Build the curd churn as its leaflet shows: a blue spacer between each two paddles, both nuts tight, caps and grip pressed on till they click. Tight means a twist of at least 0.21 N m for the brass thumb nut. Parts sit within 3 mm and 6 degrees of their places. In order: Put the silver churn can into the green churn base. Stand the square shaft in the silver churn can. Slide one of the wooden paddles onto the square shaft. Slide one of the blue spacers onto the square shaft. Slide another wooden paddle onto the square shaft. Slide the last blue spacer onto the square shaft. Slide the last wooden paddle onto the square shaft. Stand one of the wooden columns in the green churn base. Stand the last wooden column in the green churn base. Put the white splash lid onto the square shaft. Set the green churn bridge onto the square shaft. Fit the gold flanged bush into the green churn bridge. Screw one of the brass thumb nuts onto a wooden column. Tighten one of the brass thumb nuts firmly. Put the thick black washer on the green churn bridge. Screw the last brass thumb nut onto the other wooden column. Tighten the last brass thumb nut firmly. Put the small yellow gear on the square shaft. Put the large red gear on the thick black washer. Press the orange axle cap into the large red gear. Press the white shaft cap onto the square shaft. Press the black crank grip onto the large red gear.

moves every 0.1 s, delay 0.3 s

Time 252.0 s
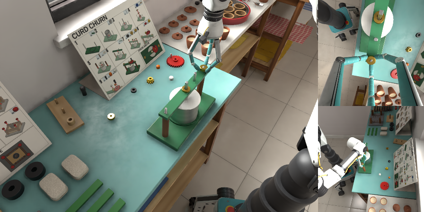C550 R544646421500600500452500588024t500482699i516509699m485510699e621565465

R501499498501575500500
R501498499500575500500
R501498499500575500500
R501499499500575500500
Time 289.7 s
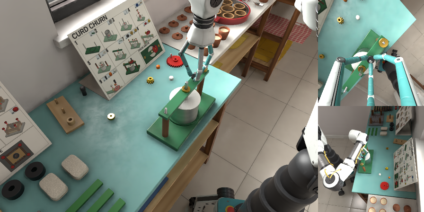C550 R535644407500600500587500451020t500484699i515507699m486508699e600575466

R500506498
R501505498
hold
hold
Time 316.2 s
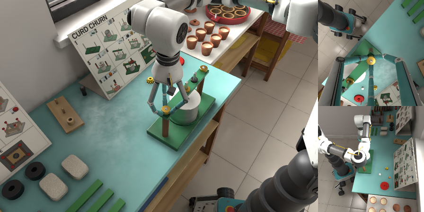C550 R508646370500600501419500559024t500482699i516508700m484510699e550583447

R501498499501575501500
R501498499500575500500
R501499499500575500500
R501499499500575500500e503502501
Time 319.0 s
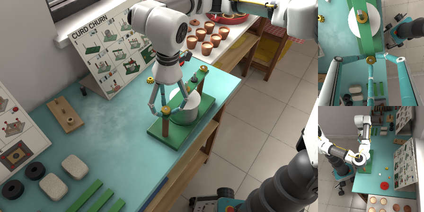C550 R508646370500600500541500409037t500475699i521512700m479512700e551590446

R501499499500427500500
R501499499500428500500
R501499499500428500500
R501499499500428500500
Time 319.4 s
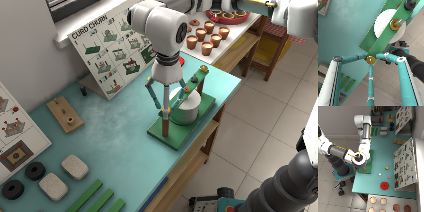C550 R508646370500600500589500455037t500475699i522513700m478512700e551588446

R501499499500428500500
R501499499500428500500
R501499498500427500500e502493503
R501499498500427500500
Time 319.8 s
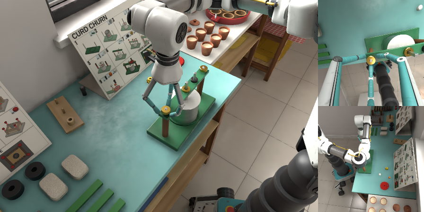C550 R508646370500600500591500541037t500475699i522513700m478512700e551586446

R501498499500427500500
R501498499500428500500
R501499499500428500500
R501499499500428500500
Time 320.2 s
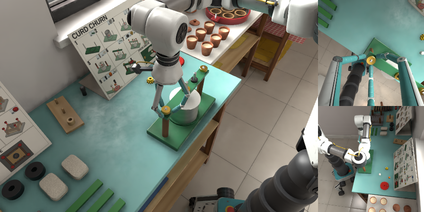C550 R508646370500600500535500594037t500475699i522513700m478512700e550584447

R501499498500428499500
R501499498500428499500
R500499498500428499500
R500499499500427500500e503494503
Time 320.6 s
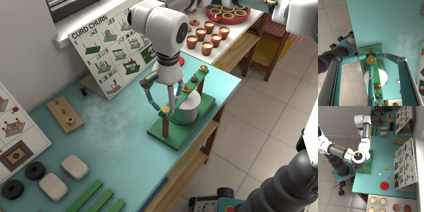C550 R508646370500600500458500591037t500475699i522513700m478512700e550584447

R501499499500427500500
R501499499500428500500
R501498499500430500500
R501499499500438500500
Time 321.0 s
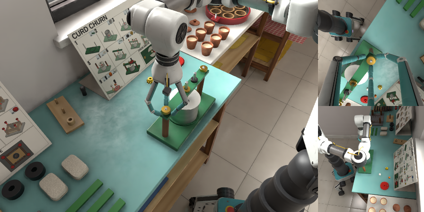C550 R508646370500600500406500534037t500475699i522513700m478512700e550582447

R501499499500450500500
R501499499500467499500
hold
hold
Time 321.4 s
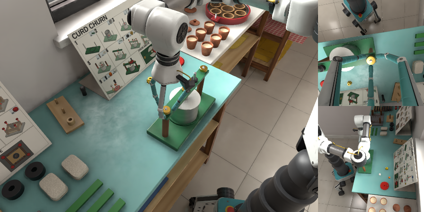C550 R508646370500600500407500462037t500475699i522513700m478512700e550581447

hold
hold
hold
R501499498500501501500t500502500i497498499m503499500
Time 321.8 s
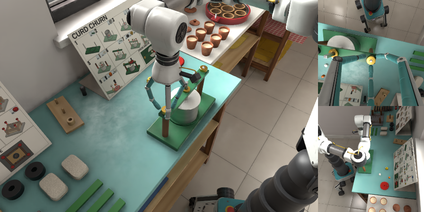C550 R508646370501600500417501444037t500475699i522513700m478512700e550581447

R501499498500502501500t500504500i495497499m505498500
R501499499500505500500t500504500i495497500m504498500
R501499499500511500500t500504500i496498500m504497500
R501499499500523500500t500504500i496498500m500499500
R501499499500537500500t500500501i500500499
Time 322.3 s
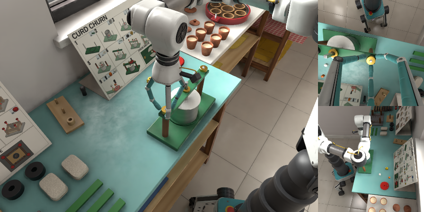C550 R508646370500600500417500444032t500477699i519511699m481511700e550581447

R501499499501552500500t500504499i493496498m507496498e502500502
R500499499501563500500t500509497i487493496m515492495
R501499499501570501500m513492496
R501499499500573501500i486495496m511492496
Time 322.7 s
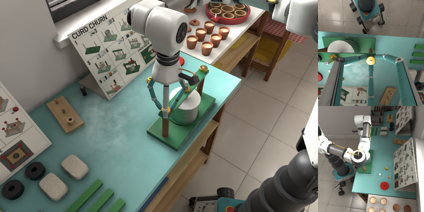C550 R508646370500600500405500469028t500480700i517509699m482510700e550582447

R501499499500574501500
R501499499500575500500t500508497i486494495m512491495
R501499499500575500500t500509497
R501499499500575500500i485494495e502502500
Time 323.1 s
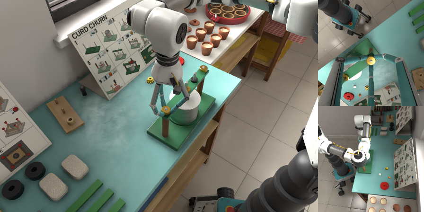C550 R508646370500600500409500541025t500481699i517508699m484510699e550583447

R501498499501575501500
R501498498501575501500i484494495m513491495
R501498498500575501500t500510497
R501499499500575500500i483493494m514490494
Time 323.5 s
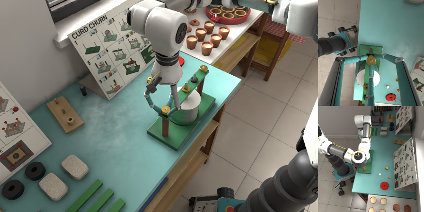C550 R508647370500600500458500591024t500481699i516508699m484510699e550584447

R502499499500575500500t500511497m515490494
R501499498500575500500i483492494
R501498498501575500500i482492494
R501498498501575501500t500512496i481492493m516489493e502502501
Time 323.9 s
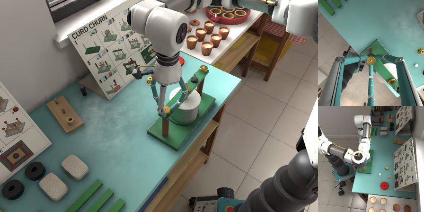C550 R508647370500600500547500588024t500481699i516508699m484509699e550586446

R501498498501575501500
R501498498500575501500m516489494
R501499498500575501500
R501498499500575500500
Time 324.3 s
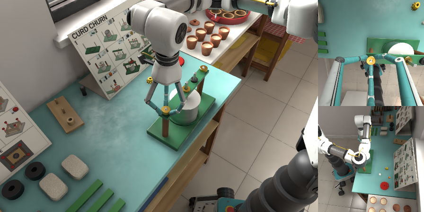C550 R508647370500600501597500526024t500482699i516508699m484509699e550587446

R501498498500575500500
R501498498500575500500
R501499498500575500500e503502502
R501498498500574501500
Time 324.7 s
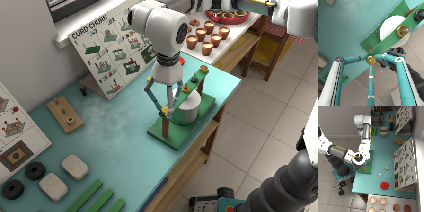C550 R508647370500600500585500447024t500482699i516508699m484509699e551589446

R501498498501566500500
R501498498501555500500t500509497i486494495m512492495
R500498499500537500500t500503500i495498499m504497499
Rt500499500i501500500m500501500
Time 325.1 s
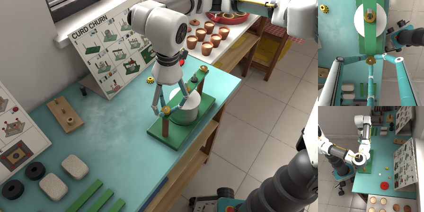C550 R508647370500600500521500402024t500481699i516508699m484509699e551590446

R501499499i501501500m499501500
R501499499t500499500i501502500m498501500
Rt500498500i501502500m498500500
Rt500496500i502502500m497501500
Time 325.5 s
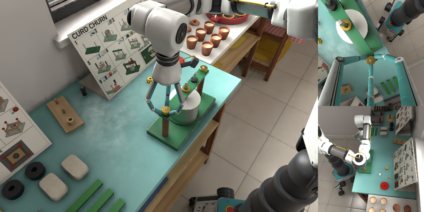C550 R508647370500600500482500402026t500480699i517508699m483510700e551591445

Ri503502500m497501500
Rm498502500
hold
Ri501501500m499501500
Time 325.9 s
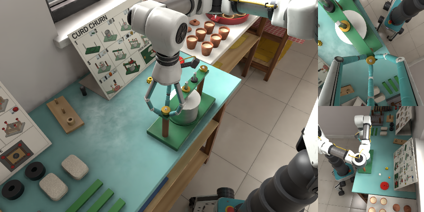C550 R508647370500600500480500402032t500477699i519510699m481511700e551591445

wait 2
R501499499500489500500
R501499499500475500500
R501499499500459500500
R501499498500447500500
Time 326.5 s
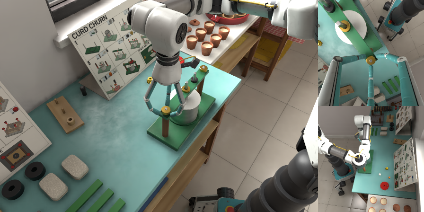C550 R508647370500600500480500402038t500475699i522512700m478513700e551591445

R501499498500439500500
R501499498500435500500
R501498499500434500500t500499500
R501498499500434500500
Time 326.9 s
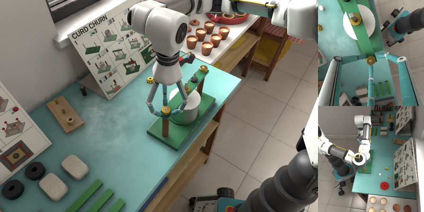C550 R508647370500600500524500403038t500475699i522512700m478513700e551590446

R501499499500434500500
R501499499500433500500
R501499499500433500500e502493503
R501499499500433500500
